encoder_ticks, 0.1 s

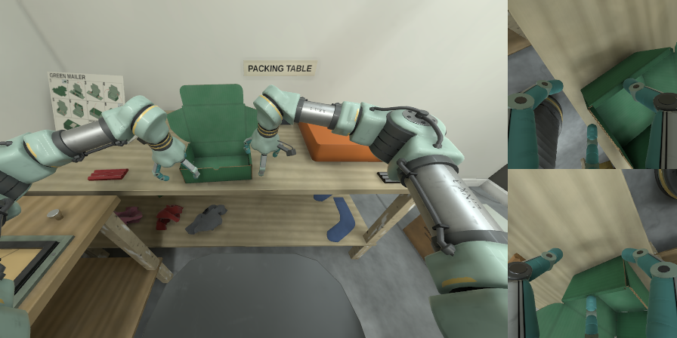R joints 96 17 -90 88 -130 100 103, 584 -29 71, 30 7 -95, -44 89 -7, 99, tips 0 -56 147, 49 28 146, -53 28 145. L joints 91 49 -81 111 -139 109 31, 533 248 69, 34 2 -94, 94 9 34, 97, tips 0 58 146, 48 -28 146, -48 -28 147. Torso joints 195. Base. Head 0 42. Camera 99 0 458, 75 0 -67, 0 -100 0
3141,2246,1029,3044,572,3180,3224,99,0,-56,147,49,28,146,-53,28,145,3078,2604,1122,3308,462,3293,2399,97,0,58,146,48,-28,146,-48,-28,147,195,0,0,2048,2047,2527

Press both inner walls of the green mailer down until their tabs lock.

3129,2222,1001,2997,583,3193,3197,84,0,-57,146,49,28,146,-29,23,147,3056,2585,1105,3256,490,3292,2366,83,0,46,147,48,-28,146,-48,-28,147,194,0,0,2048,2049,2527
